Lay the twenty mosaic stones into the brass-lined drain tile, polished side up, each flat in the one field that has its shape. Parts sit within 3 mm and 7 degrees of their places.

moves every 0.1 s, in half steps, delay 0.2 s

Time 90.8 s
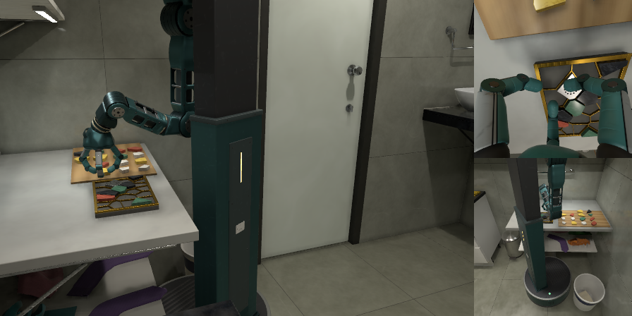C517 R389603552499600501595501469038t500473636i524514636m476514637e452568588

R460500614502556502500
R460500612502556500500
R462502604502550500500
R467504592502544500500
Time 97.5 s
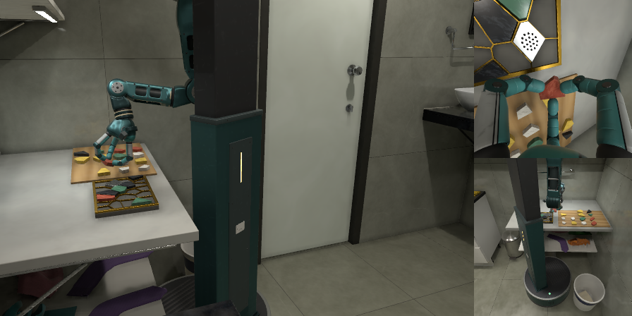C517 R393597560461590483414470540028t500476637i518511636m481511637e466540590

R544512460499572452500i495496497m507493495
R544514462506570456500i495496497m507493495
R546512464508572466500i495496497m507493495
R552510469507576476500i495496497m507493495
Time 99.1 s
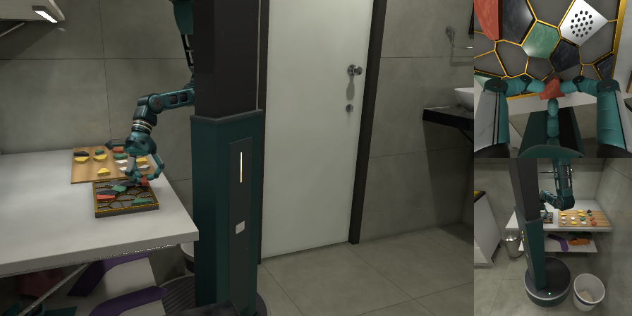C517 R424606542500600500535500594028t500476637i518511636m481511637e469536610

R500502500i496496497m507492495
R500508502498500500500i496496497m507492495
R500516504496502500500i496496497m507492495
R502518504i496496497m507492494
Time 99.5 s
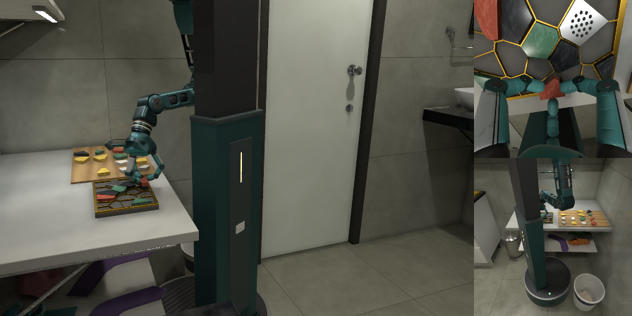C517 R424606542500600500535500594028t500476637i518511636m481511637e470536610

R504516500i497496497m507492494
R502512500i497496497m507492494
R500508500t500505497i497497498m505494496
R500506500t500502499i499499499m502498499
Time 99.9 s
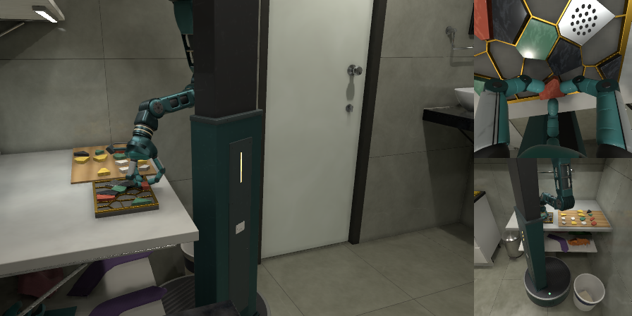C517 R424610542500600498536502593028t500476637i518511636m481511637e470536610

Rt500499500i501500500m499500500
R500502500t500498500i501501500m499501500
Rt500497500i502501500m498501500
Rt500497500i503502500m497502500
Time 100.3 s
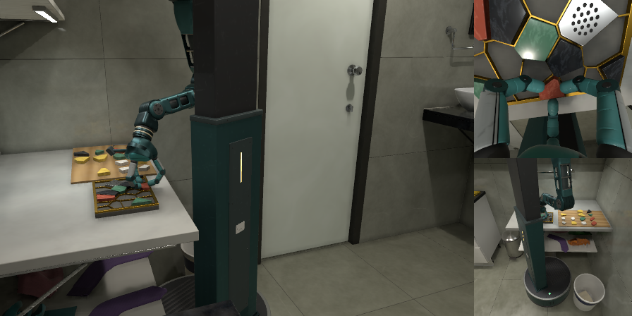C517 R424611543500600498536502593029t500476637i518511636m481511637e470536610

Rt500499500i503502500
R500498500
R500488500
R496478504t500499500i502501500m498501500
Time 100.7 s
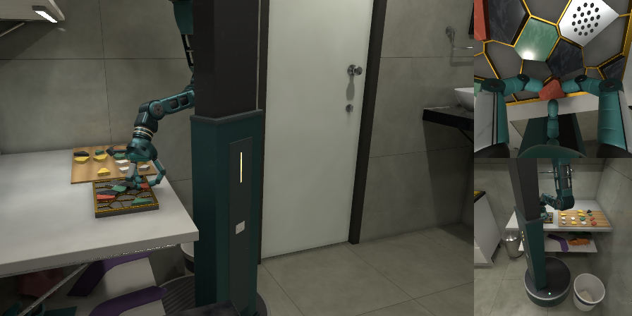C517 R424611542500600498536502593035t500473637i521512636m478513637e470536610

R477470519t500494500i506503500m495503500
R456468536
R437478553502500498500t500496500
R422490566
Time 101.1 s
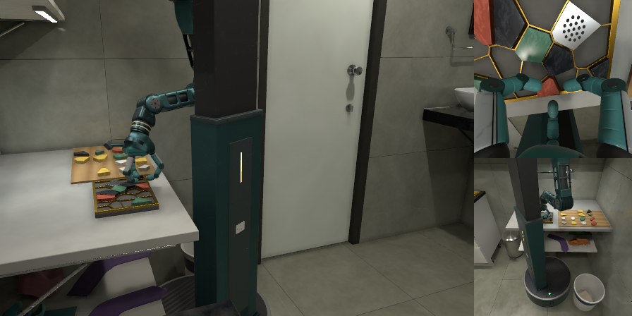C517 R421606545500600498536502593042t500470637i525514636m475514637e472536609

R416496577
R413498585
R415502589
R417502594
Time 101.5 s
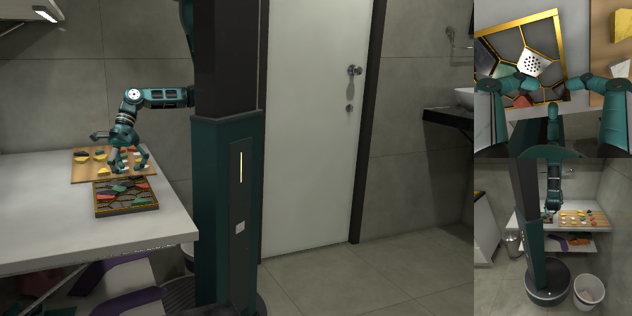C517 R405603560501600498536501593047t500468637i528516636m473516637e475538595

R421500598
R427500598504500500500
R430500600
R432500602
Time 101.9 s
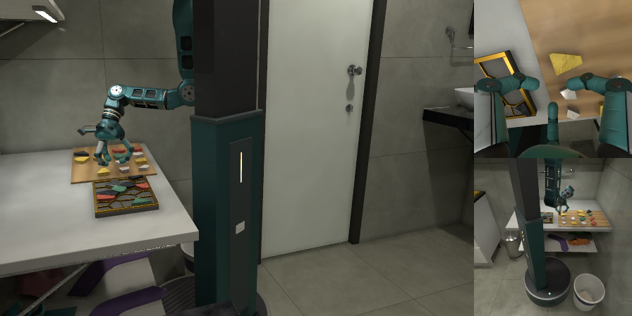C517 R387603580501600498536502593047t500468637i528516636m473516637e461541586

R434500603
R438500603502498500500
R447502595
R455504584
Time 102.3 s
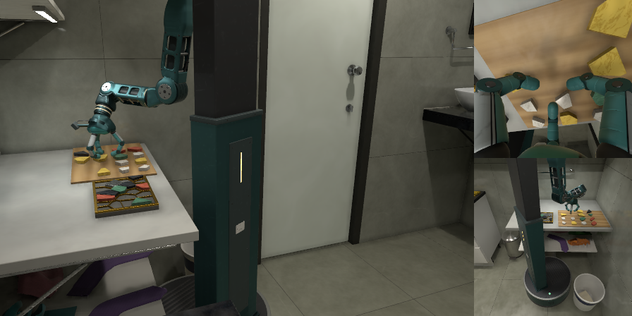C517 R373604603500600499536501593047t500468637i528516636m473516637e442540592

R464508566
R471514550
R482518529
R493518514
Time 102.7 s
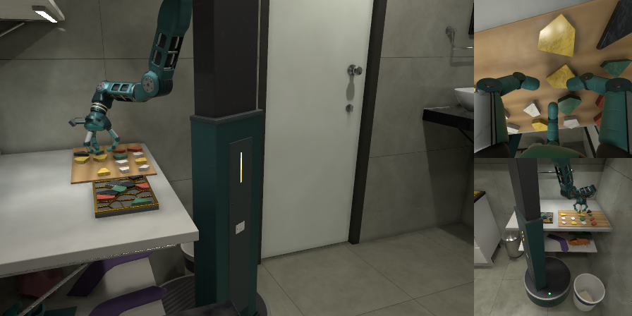C517 R364605619501600499535501594047t500468637i528516636m473516637e427536602

R498512504
R500504500502500502500
hold
hold
